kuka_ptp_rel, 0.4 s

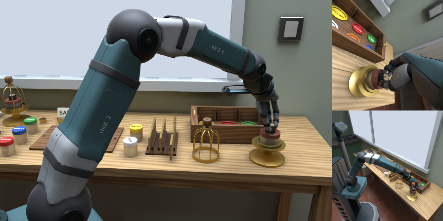R joints 0 25 89 26 -25, 700 0 115, 10 -25 -96, 94 33 1, 18, tips 15 28 125, 25 61 126, 6 61 125. Torso joints 492. Camera -57 -495 516, 55 74 -38, 80 -60 -1

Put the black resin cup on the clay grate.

PTP_REL {A1 -0.01, A2 0.20, A3 0.06, A4 -0.24, A5 0.00}
GRIP(3.7)
SET_thumb({thumb_x -3.1, thumb_y -13.2, thumb_z 4.1})
SET_index({index_x 2.0, index_y 7.3, index_z 2.3})
SET_middle({middle_x 0.0, middle_y 4.5, middle_z 2.6})
